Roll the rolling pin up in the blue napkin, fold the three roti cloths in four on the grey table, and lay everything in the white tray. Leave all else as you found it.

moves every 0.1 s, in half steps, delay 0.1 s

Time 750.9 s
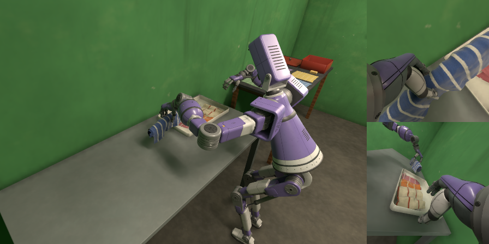C534 R598681637461590480421456457073t515503625i521590626m504591625r488591622e687676618 L486681530488599511573516434033t518488625i521439626m504441626r487443623e535644435

L523498583504504502500
L521498581504504502500
L519498577502504502500
L519498577502504504500
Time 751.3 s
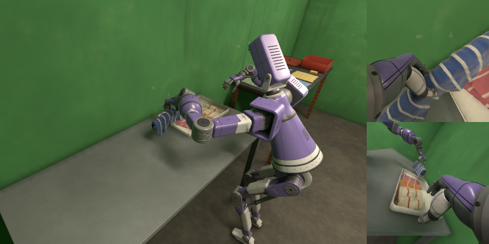C534 R598681637461590480421456457073t515503625i521590626m504591625r488591622e687676618 L490681547487598513571519432033t518488625i521439626m504441626r487443623e529645448

L519498577e484498561
L519500577504502502500e485498565
L521500579504502502500e487498568
L523504581504504502500
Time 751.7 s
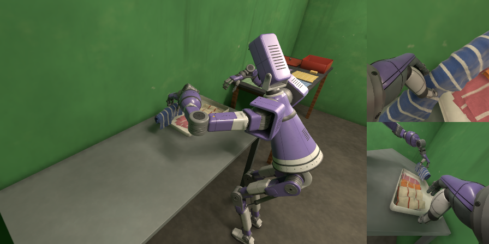C534 R598681637461590480421456457073t515503625i521590626m504591625r488591622e687676618 L493680560485598515569521431033t518488625i521439626m504441626r487443623e525645461

L521496581504504504500
L521500577
L521502575502502502500
L519502575504502502500
